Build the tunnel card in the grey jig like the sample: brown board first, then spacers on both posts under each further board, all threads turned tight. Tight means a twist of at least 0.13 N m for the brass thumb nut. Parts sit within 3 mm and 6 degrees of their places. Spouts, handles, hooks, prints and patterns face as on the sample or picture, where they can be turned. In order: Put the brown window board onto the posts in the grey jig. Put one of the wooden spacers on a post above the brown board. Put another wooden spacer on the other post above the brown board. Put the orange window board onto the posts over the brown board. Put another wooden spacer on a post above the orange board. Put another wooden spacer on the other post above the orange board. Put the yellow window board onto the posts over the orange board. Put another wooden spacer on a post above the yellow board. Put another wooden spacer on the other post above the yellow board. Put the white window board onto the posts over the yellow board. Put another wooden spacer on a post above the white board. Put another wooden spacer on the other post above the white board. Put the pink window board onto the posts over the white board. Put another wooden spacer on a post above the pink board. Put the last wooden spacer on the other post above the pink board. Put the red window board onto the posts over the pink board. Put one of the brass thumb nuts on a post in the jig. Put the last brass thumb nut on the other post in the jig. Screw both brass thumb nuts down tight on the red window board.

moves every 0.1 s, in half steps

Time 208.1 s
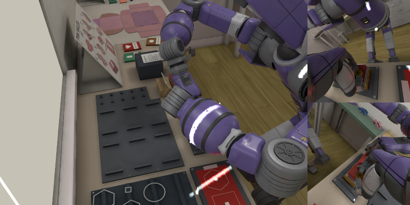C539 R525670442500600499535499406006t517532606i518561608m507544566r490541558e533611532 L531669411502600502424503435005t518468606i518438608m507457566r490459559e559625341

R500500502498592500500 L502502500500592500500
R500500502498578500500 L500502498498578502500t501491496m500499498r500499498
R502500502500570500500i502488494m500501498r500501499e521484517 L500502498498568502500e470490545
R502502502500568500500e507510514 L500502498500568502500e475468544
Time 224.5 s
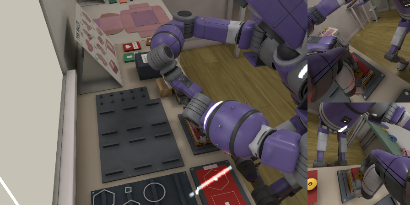C539 R525669442502600498592497460012t518528606i518566608m506543573r490540565e525625521 L531670410500600501495501400012t517472606i518434607m506457573r490460565e572612332

R502502500502400500500r500500501 L502500498502400500500r500500501
R502500500502416502500e479494424 L502498500502416500500m500500501r500500501
R500500502502426502500 L502498500500430500500e531468496
R500500502502430502500e491484445 L502498498500434500500e521486496
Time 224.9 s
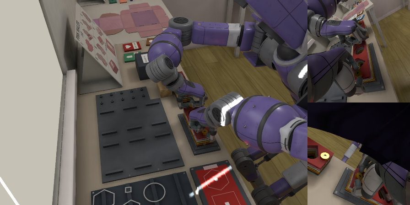C539 R525669442502600499598498521012t518528606i518566608m506543574r490540566e520624504 L531670410499600501553501415012t517472606i518434607m506457574r490460566e584603329

R502502498502434500500e496464448 L502500498500432500500e510506492
R502500500502434500500t500502500i500497500e502446451 L500500500500432500500t500498500i500502500e493524494
R500500502502456502500t499505500i500495500e504456470 L498498500500454502500t500495500i500505500
R500500500500482502500i500495500 L498500500500480502500e495512497
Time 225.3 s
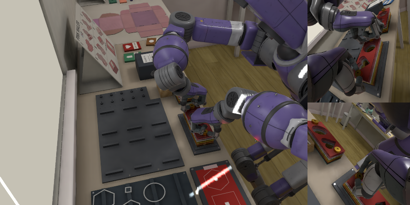C539 R526669442502600501583498556009t518529606i518564608m506543574r490540566e519616495 L531669409498600501581502441009t517471606i518436608m506457574r490460566e584605328

R500500500t500502500i501495500e501488494 L498500502500494500500i500505500
Rt500499499i500498498 Lt500501499i500501499
R500500500500500500500t501504497i501494496m500500498r500500498 Lt501496498i501504498m500500498r500500498
Rt501509496i502491495m500500497r500500497 Lt501492496i501508496m500500497r500500497
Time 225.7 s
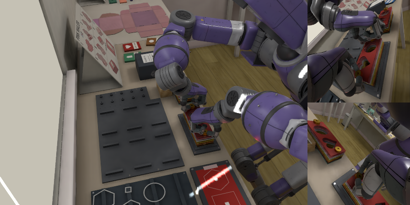C539 R526670442502600501581498558006t518531606i518561607m506543573r490540565e520614494 L531669409498600501582502443006t517469606i518439607m506457573r490460565e583607328

Rt501510496i502491495m500500497r500500497 Lt501490496i501509496m500500497r500500497
R500500500500504500500t501510496i502489495m500500497r500500497 L500500500500504500500t501489495i502510495m500500497r500500497
R498500500500526500500t501514493i502486492m500500497r500500497 L500500500500526500500t502486493i503513493m500500497r500500497e504526491
R498500500500554500500i502485492m500500497r500500497 L500502500500554500500t502485492i503514492m500500497r500500497e506548483
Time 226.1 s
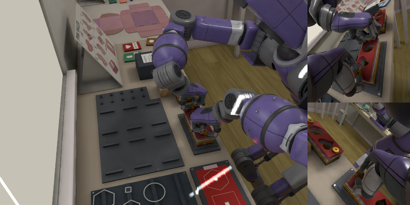C539 R526669442502600501586498551006t518532606i518561608m507543569r490540561e520615496 L531669409498600501577502437006t518469606i519439607m506457569r490460561e584609327

R498500500500570500500t502516492i504483491m500500497r500500497 L498502500500570500500t502483491i503516491m500500497r500499497e499554485
R498500500500578500500m500500497r500501497 L500502502500578500500m500500497r500499497e485554495
R498500500500582500500 L500502502500582500500m500500497
R498502502500592500500i504483490m500500497r500501498e518500579 L500502502500592500500
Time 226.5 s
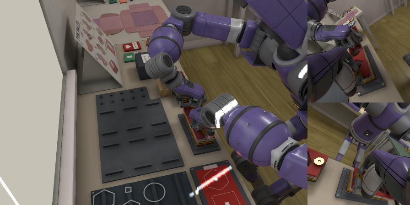C539 R525669442501600500599499488006t518532606i518561608m507543565r490541557e522615507 L531669410499600502524502403006t519468606i518439608m506456565r490459557e581619326

R498502502500602500500 L500502502500604500500t500483491m500499498r500499498
R497502504500610500500e540490594 L500502502500612500500
R497502504498612500500m500502499r500501499 L500502502500614500500
R497502504498612500500e554476585 L502502502498612500500e418510569
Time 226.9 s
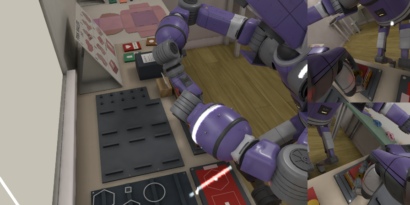C539 R525669442501600499558498418006t518532606i518561608m507545563r490542556e530613527 L531669410501600502444503417006t518468606i518438608m506456563r490458556e565625336

R499502504500608500500 L502502500498610500500
R499502504500596500500 L502502500500598502500e441496568
R502502502498580500500 L500502500500582502500
R502502502500568502500e527470518 L500502500498568502500
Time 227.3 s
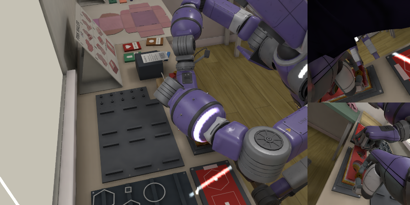C539 R524669443500600498494498400007t518532606i518561608m507545563r490543556e540604537 L532669411502600501404502472006t518468606i518438608m506456563r490458556e552625350

R502502502500566500500e514494513 L500502500498566502500e471482543
R502502502500568500500e501514506 L500502500498568502500e477458542
R502502502502562500500t501512494i503487493e490524500 L500502500500562500500t501488494i502513494r500499500e486448540
R500502500500542502500t500504498i501496498 L500502498500540500500t500496498i501504498r500499500e492458527
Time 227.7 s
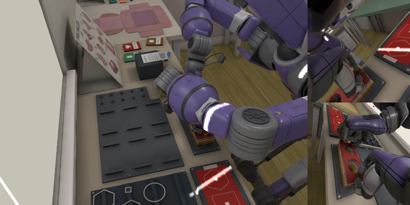C539 R525669443500600498450498414007t518532606i519561608m507545563r490543556e541606539 L532669410503600500402503518006t518468606i518438608m506456563r490457556e547618359

R498502500500510502500t500499500i500501500e493522503 L498502498500508502500t500501500i500499500r500501500e500472508
R498502498502472500500t500498500e494540511 L498502500500472502500t500502500r500501500e508478489
R498500498502442500500t500497500i499502500 L498502500500442500500t500503500i500498500
R498500498500428500500t500497501i499502500e493544507 L498502500500426500500t500503501i500498500
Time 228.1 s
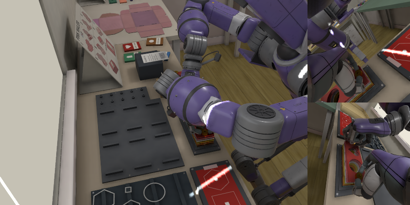C539 R525669443499600499474498404010t518529606i518563608m507545563r490543556e540612540 L532670410502600500400502492010t518471606i518436608m506456563r490458556e549614357

R498500498500422500500t500497500i500503500e480560496 L498500500500422500500t500503500i500497500
R500502500500416500500 L498498500500416500500t500501500m500500501r500500501
R500500498500404500500t500500499i500502499m500499504r500499504 L496500497500406500500m500501505r500501505
R500500498500396500500m500498507r500498506 L499498496500398500500m500500506r500502507e563498429
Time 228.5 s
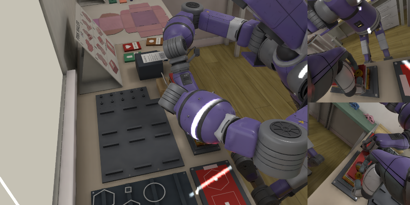C539 R524669443501600499539498408013t518527606i518566608m507544565r490542558e534622536 L531670410501600501428501431012t518472607i518434608m506456567r490459559e558615345

R502502498500390500500m500498507r500498507 L499500496502392500500m500500506r500502506e576488430
R502500498500384500500m500500506r500499506 L498500498502386500500m500500506r500501505
R503500496500386500500t499500500m500500504 L498500498502388500500e583478445
R502502498500392500500m500500503r500500502 L500500498500394502500
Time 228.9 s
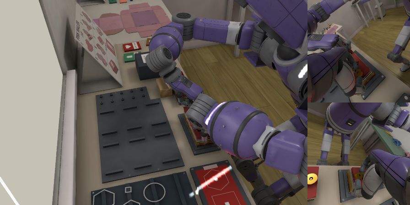C539 R525669442502600498595497468013t517527606i517567608m507543573r490540565e524626518 L531670410500600501503501400012t518472607i518434608m506456573r490460565e574611331

R502500500502406502500r500500501 L502498498500408502500m500500501r500500501e561452480
R502500500502422502500 L502498500502422500500
R502500500502432502500e489486443 L502498500502432500500e527478495
R500502500502434502500e494464448 L502500500500434500500e514506491
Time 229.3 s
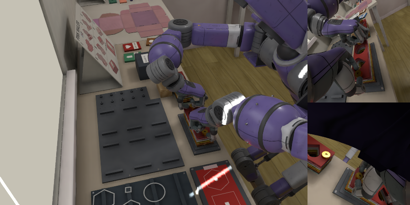C539 R526669442503600499598498520012t517527606i517567608m507543574r490540566e519626503 L531670410499600501552501415012t518472607i518434608m506456574r490460566e584603329

R500502500502432502500e498446449 L502502498500432500500e502520492
R500502500502440500500t500504500i500496500e503446458 L500502498502440500500t500495500i500505500e493528494
R500502502502464500500t500505500i500495500e504462472 L498502500502462500500
R500502500500498500500e505474497 L498502500500496500500i500505500e495522497
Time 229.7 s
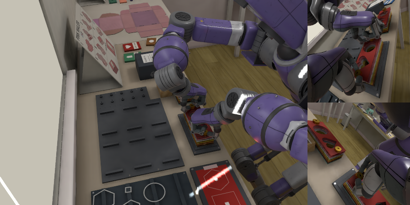C539 R526670442502600501582498557007t517531606i518563608m507543574r490540566e519616494 L531670409499600501582502442007t517469607i518437608m506456574r490460566e583607328

R500502500500536500500i500501500e504484519 L498502502498534500500t500501499i500502499e500540488
R498502500500562500500t501502499i501496498 L498502500500562500500t501494496i502507496m500500498r500499499
R498502500500574500500t501508496i502489495m500500497r500500497 L498502502500574500500t501487493i502512493m500500497r500500497e494548491
R498500502500580500500t502513493i503484492 L498500502500578500500t501485493i503515492m500500497r500500497
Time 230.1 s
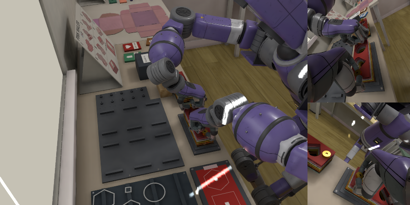C539 R525670442502600501599498513006t517532606i518562607m507543572r490540564e520614502 L531670410499600501547501412006t518468606i518438607m506456572r490460564e583616325

R498500500500586500500t502514493m500500497r500500497 L498500500500586500500m500500497r500500497
R498500502500594500500t502516492i503484491m500500497r500500497 L498500502500596500500t501484492i503517491m500500497r500500497
R498500502498604502500m500500497e534496593 L500502502500606500500m500500497r500500497
R497500504498612502500i502483491m500500497r500500497 L502502502502612500500m500500497r500499497
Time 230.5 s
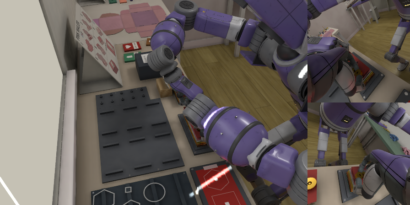C539 R525670442501600499587499451006t517532606i520562608m507543569r490540561e525614519 L531670410500600501485502401005t518468606i519438608m506456568r490460560e572623331

R499500504498604500500m500500497r500501497e548484585 L502502502500604500500e425514558
R499500504498574498500 L500502502500576500500m500500497r500499498
R500500502500546500500t504516491m500500497r500501498 L500502500500548500500
R500500500500536500500 L500502500498536500500m500500497r500499498
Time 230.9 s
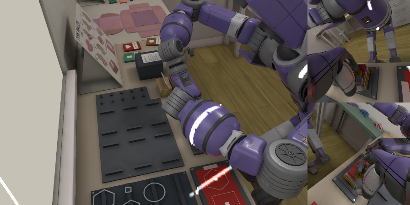C539 R525670442501600498543498410005t517532606i522562608m507543565r490542557e533612532 L531670410502600502430503429005t518468606i518438608m506456565r490459557e560626340

R500500500500536500500 L500502500498534502500e476496526
R500502502500534500500m500501499r500501499 L500500500500534502500
R502500502500532502500e518482514 L500500500500534500500m500499499r500499499
R502500502500542500500 L500502500500542500500
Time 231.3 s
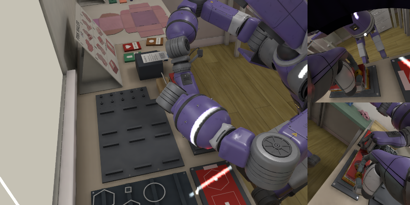C539 R524670443500600498517498402006t517532607i522561608m507544563r490542556e537609536 L531670410502600502413503450006t518468606i518438608m506456563r490457556e555625346

R502502502500554500500 L500502500500554502500e472494537
R502502502502562500500e522468511 L500502500500564502500
R502502502502566500500e513490509 L500500500498566500500e473484543
R502502500500568500500e500514508 L500502500498566500500e477462544
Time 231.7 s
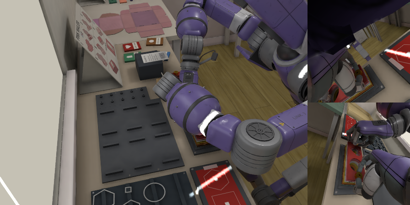C539 R524670443500600498477498403006t517532607i522561608m507544563r490543556e541604539 L532670410502600501401502489006t518468606i518438608m506455562r490457556e549624354

R502502500500564500500t504513494i499486492e489526502 L500500500500564502500t500488494i502513493e483448541
R500500500500542500500t501504498i499495498 L500500500500540502500t500496498i501505498
R500500498500516500500t500499500i499500500 L500500500500514500500t500501500i501500500e498480512
R500500498502504502500i499502500e495508495 L498500500500504500500t500502500i500499500
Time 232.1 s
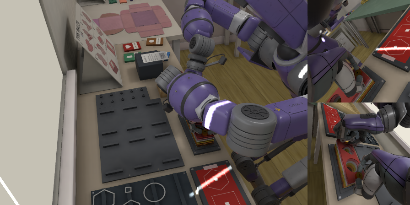C539 R525670443499600498447498415007t516531607i522562608m507544563r490543556e540607539 L532670410502600500402502521007t519469607i518437608m506455562r490457556e547616360

Rt500498500i500503500 Lt500502500i500498500
R500500500500502500500t501497500i501503500 Lt500503501i500498500
Rt500496500i500504500m500500501 L500500498500502500500t500503500i500497500
Rt500497500
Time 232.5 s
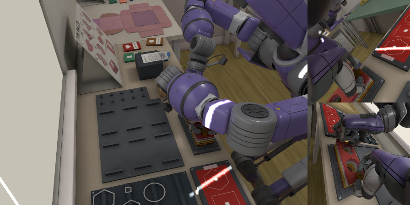C539 R525670443499600498446498416012t517528607i523565608m507544563r490543556e540608539 L532670410502600500402502522011t519472607i518435608m506455562r490457556e547616360

Rt500499500i497501500m500499505r500499504 Li499498500m500500501r500500501
Rm500500506r500498506 Lt499500500m500501503r500501502
Rt501501500m500500506r500498507 Lr500501502
R500500500500496500500i498500499m500500505r500499505 L500500500500494500500
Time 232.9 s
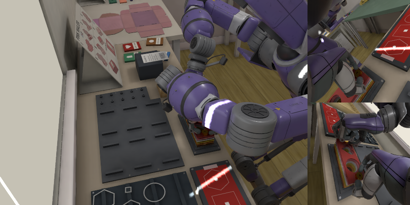C539 R525670443499600498447498416013t517527607i520566608m507544570r490540563e540608539 L532670410502600500402502521013t518473607i517433608m506456565r490458557e547616360

R500500500502470500500i498500499m500500504r500500504e500524510 L500500502500470500500e509494486
R498498498502444500500 L498498502500444500500
R498498498500428500500i499500500e494538507 L498498500500428500500e525498458
R498498498498422500500e485550495 L498500498500422500500m500500504r500501504
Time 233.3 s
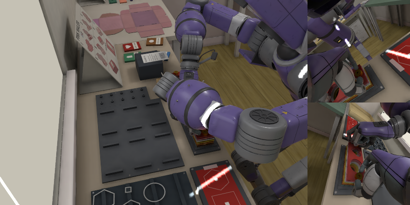C539 R525669443499600499479499402013t517527607i518566608m507544574r490540566e539614541 L532670410502600500401502486013t518472607i517433608m506456565r490458558e550615355

R500502500500416500500m500500501 L498500500500418500500i500501500m500500506r500501505
R500502498500406500500 L498498500502406500500m500500506r500501506
R501500496500398500500 L498498498502400500500m500500505r500501504e565492432
R503500496500388500500 L499500496500390500500r500501503
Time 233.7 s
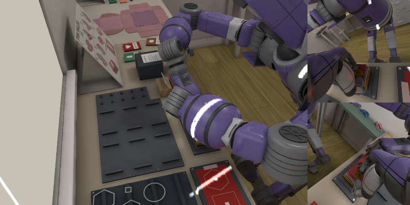C539 R525670442501600499556498417012t518528607i517567608m507544574r490540566e532622533 L531670410501600501442501419012t518472607i517434608m506457573r490460565e561615341

R502500498500386500500e449510412 L498500498500388500500e581480435
R502500498500388500500 L500500498502390500500r500500501
R502500498502390500500e461500402 L501498496502392502500e578464459
R502502500502406500500 L500498498502406502500
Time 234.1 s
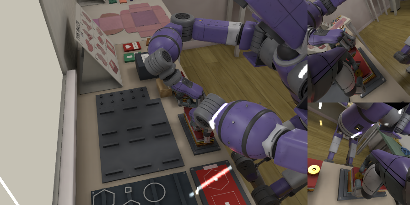C539 R525669442503600499599497485012t518528607i517567608m507544574r490540566e522624514 L531670410499600501520501402012t518472607i517434608m506457574r490460566e578609330

R502502502502420502500 L502498500502422500500
R500502502502430502500e487494442 L502500500500432500500e527472497
R500500500502432502500e493474445 L502500498500434500500e517492495
R500500500502434502500e498454451 L502502498500432498500e504514493
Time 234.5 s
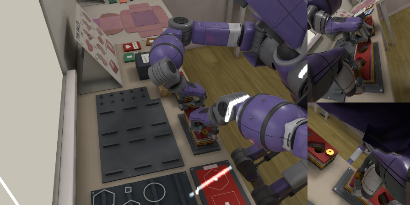C539 R525670442502600500595498532012t518528607i517567608m507544574r490540566e519623501 L531670410499600501561501421012t518472607i517434608m506457574r490460566e585603328

R500502500502440500500t500504500i500496500e503448458 L500502500500438500500t500496500i501505500e491524494
R500504500502464500500t500505500i501495500e504464472 L498502500502460502500t500495500i501506500
R500502500500496500500i501495500e506474493 L498502500502494500500i501506500e497522495
R500502500500532500500i500501500e505482517 L498502502500532500500t499502500e500542488
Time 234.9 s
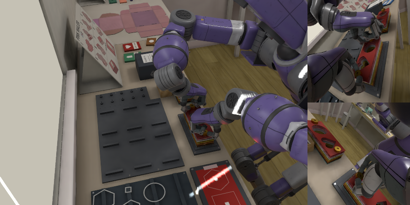C539 R526670442502600501585498553007t517531607i518563608m507544574r490540566e520614495 L531670410499600501579502438007t518470607i518439609m506457574r490460566e583608327

R498502500500560500500t500502498i500496498m500500499r500500499 L498502500498558500500t500497497i501505497r500500499
R498502500500572500500t501508495i502490495m500500497r500500497 L498502500500572500500t501490495i502510494m500500497r500500497e493544494
R500500502500576500500t502514492i503484491 L498502502500576500500t502483492i503515491e481560494
R498500500500580500500i503485492m500500497r500500497 L500502502502580500500m500500497r500500497
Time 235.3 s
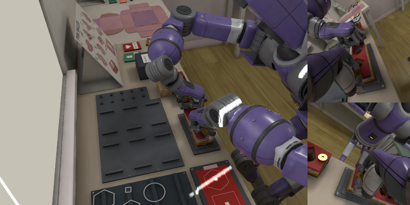C539 R525670442502600501600498500006t517532606i518562607m507544572r490541563e521614505 L531670410499600501536502407006t518469606i518439608m507456571r490460563e582618326

R498500500498590500500t503516492i503484492m500500497r500500497 L500502502500592500500t501483492i503517491m500500497r500500497
R498500502498602502500m500500497e532496592 L500502502500604500500m500500497
R497500504500610500500m500500497r500500497 L500502502500612498500i503517490m500500497r500500497
R497500504500612500500m500500497e551482592 L502502502500612498500
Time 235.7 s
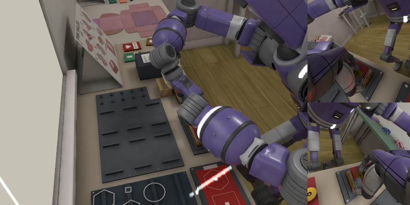C539 R525670442501600499579499438006t517532606i520562608m507544568r490541560e527613523 L531670410500600502470502405005t518468607i519439608m507456568r490460560e569625333

R497500504500614500500i501484491m500500497r500501497 L502502502498614500500m500500497r500499497
R499500504498606500500e555462562 L502502500498606502500
R500500502498590502500m500500497r500501498 L500502500498592500500m500500497r500499498
R500500502500574502500 L500502500498576500500
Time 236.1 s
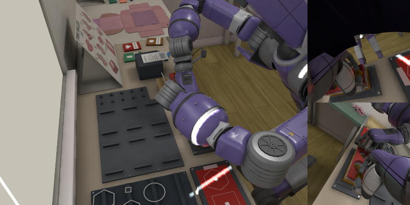C539 R525670443500600498512498401006t518532606i518562608m507544565r490542557e538605536 L532670411502600501411502455006t518468607i519439608m507456565r490459557e554627347

R500500502500568500500e525474515 L500502500500568500500e470488547
R502500502500564500500m500501499r500501499e512498513 L500502500500566502500m500499499r500498499e475462542
R502500502500566500500e500516508 L500502500500566502500e481446543
R500500502500562500500t501511495i502489495e491524502 L500502498500560502500t501489495i501512494r500499500e486446540
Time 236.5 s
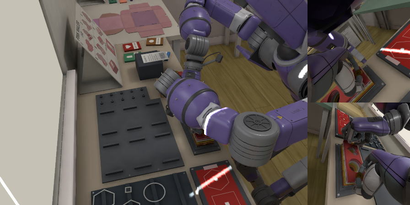C539 R525670443500600499462499407006t518532606i518562608m507545563r490543556e541603538 L532670411502600501400502505006t518468607i519439608m507456563r490457556e548620357

R498498500498540502500t500503499i500497499m500499500r500499500 L498500498498536500500t500497499i500503499m500501500r500501501e492462527
R498498500500508500500t500499500i500501500r500499501e494520507 L498500500498506500500t500501500i501499500m500501501r500502501e500472510
R498498500502470500500t501498500i500502500e497540516 L498500500500468500500t500502500i501498500e509476487
R498498500500440500500t501497500i500502500e497550514 L498498500500440502500t500503500i500498500
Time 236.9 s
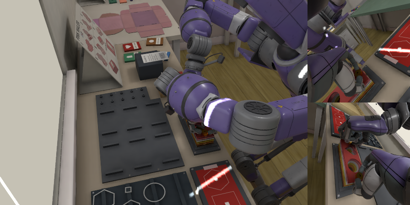C539 R525670443499600499462499408009t518530607i518564608m507544563r490542557e540609540 L532670410502600500400502504008t518470607i519437609m507456564r490459557e548613359

R498498498498426500500t500497500i500502500 L498498500500426500500t500503501i500498500
R500500498500422500500i499502500 L498498500502422500500t500502500i500497500
R500500498500414500500m500500505r500499503 L498500500502416500500
R500500498500406500500m500500506r500499505 L498500498500408500500i499498499m500500503r500501503
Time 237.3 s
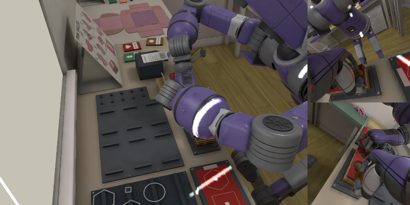C539 R524669443500600499522498402012t518528607i517566608m507543566r490541559e537617538 L531670410501600501416502446012t518472607i519434609m507456564r490459557e555614348

R501500496500400500500i500501499m500500506r500499506 L498500498500402500500m500500506r500501505e561500433
R503502496500390500500m500500506r500499506e448518424 L498500498500392500500m500500506r500501506e573490431
R502500498500386500500t499500500m500500505 L498500498502388500500i499500500m500500506r500500505e583480435
R502500498500386500500 L499498496502388500500m500500505r500500504
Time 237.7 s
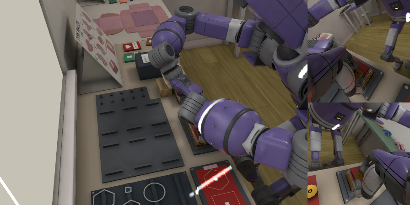C539 R525669442501600498581498441013t518527607i517567607m507543572r490540565e526621523 L531670410501600501473501404013t518473607i518433608m507457571r490460563e570612334

R502502498502394500500e462504405 L501500496502394500500e575464462
R502502500502406500500 L502498500502406500500
R502500500502422502500 L502496500502422500500r500500501
R500502502502432502500e489494443 L502500498500432500500i500501500e527474499
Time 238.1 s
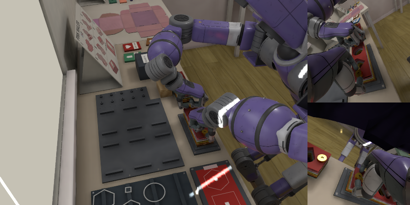C539 R525669442503600499599498513013t517527607i517567607m507544573r490540565e520623506 L531669410499600502547502412013t518473607i517433608m507457574r490460566e583603329

R500500500502432502500m499500501e493482445 L502502498500432500500e518496493
R500500500502432502500e498464449 L502502498500432500500e501516496
R502502500502440500500t500505499i500496500e503454458 L500500500500440500500t500496500i501504500e491524494
R502504500502466500500e504466472 L496500499500464502500t500495500i501505500
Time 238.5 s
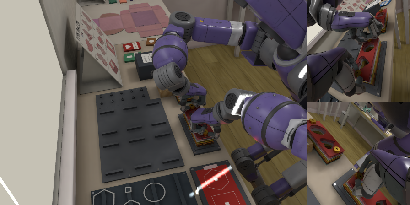C539 R526670442502600501583498556010t517530606i517565608m506543574r490540565e519616495 L531670409499600501581502441009t518471607i518436608m507457574r490460566e584605328

R500504500500488500500t500504500i500495500 L496502501500486502500i501505500e493516496
Rt500497500i500495500 L500502502500496500500t499501500i500505500
Rt501502498i501496498m500500499 L500502500t500497498i500504498r500500499
Rt501509496i502491495m501500497r500501498 Lt501490494i502509494m500500497r500500497
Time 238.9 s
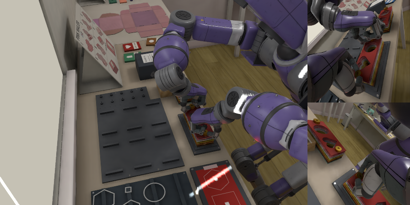C539 R526670442502600501581498558007t518531606i518562607m506543573r490540565e520614494 L531670409498600501583502444007t517470606i518439608m507457574r490460566e583607328

Rt502516493i503486492r500500497 Lt502484492i503514491
Rm500500497r500500497 Lm500500497r500500497
Rt502516492i503484492m500500497r500500497 L500500500500502500500t502483492i503516491m500500497r500500497
R500500500500524500500m500500497r500500497e502496513 L500502500500524500500m500500497r500500497e503520495
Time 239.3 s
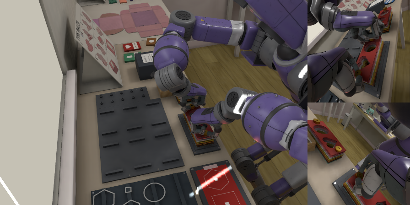C539 R526670442502600501583498556006t518532606i518562608m506543569r490540561e520614494 L531670409498600501581502441006t518469606i518439608m507457569r490460561e583607328

R500500500500552500500t502516492m500500497r500500497 L498502500500552500500m500500497r500500497e508542483
R498502500500570500500m500500497r500501497 L498502502500570500500m500500497r500499497e499554485
R498502500500576500500 L498502502500576500500e484554497
R498502500500578500500m500500497r500501498 L500502502500580500500m500500497r500499498
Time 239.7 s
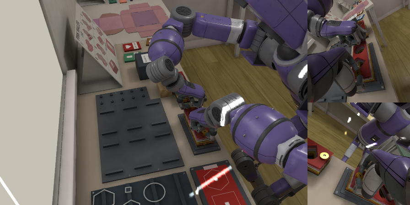C539 R525670442502600500600498506006t517532606i518562608m506543566r490541558e521614503 L531670410499600501541501409006t519469606i518439608m507456566r490459558e582617325

R498500500500564500500e510502553 L500500502502566500500
R498500500500544500500 L500500502502546500500
R498502500498536500500i503484491m500501498r500501499e512496533 L500502500500538500500i504517490m500499498r500499499
R498502500498534500500 L500502502500536500500
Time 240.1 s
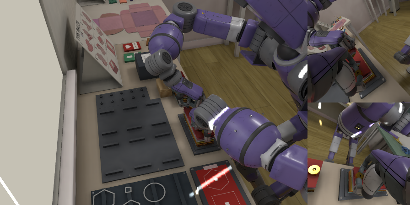C539 R525670442502600499596498472006t517532606i518562608m506544563r490542557e523614513 L531670410499600502506502400006t520469607i518439608m507456563r490458557e577621328

R498500500500534500500 L500500502500534500500
R498500500500534500500 L500502500500534500500
R500502502500546500500e517496538 L502502500500546500500
R498502502500576500500 L502502502498576500500
